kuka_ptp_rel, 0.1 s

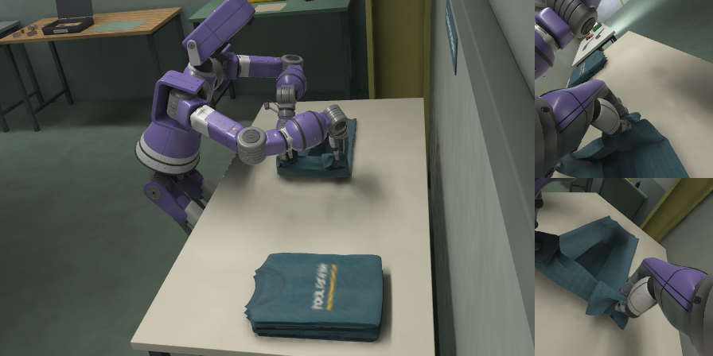R joints 96 31 -66 72 98 -74 -56, 569 -76 907, 0 0 -100, 1 100 0, 3, tips 15 31 124, 21 49 125, 5 49 126, -13 48 122. L joints 103 29 -89 118 77 -54 -2, 368 -75 908, 0 0 -100, 1 100 0, 2, tips 15 -37 125, 21 -54 127, 6 -54 126, -13 -49 122. Torso joints 414. Base. Camera 815 -1834 1858, -25 83 -50, 97 21 -13

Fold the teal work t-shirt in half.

R: PTP_REL {A1 0.30, A2 -0.21, A3 0.00, A4 0.26, A5 -0.08, A6 -0.10, A7 0.60}
R: GRIP(0.1)
L: PTP_REL {A1 0.28, A2 0.50, A3 0.26, A4 0.42, A5 0.50, A6 -0.21, A7 -0.15}
L: GRIP(0.0)
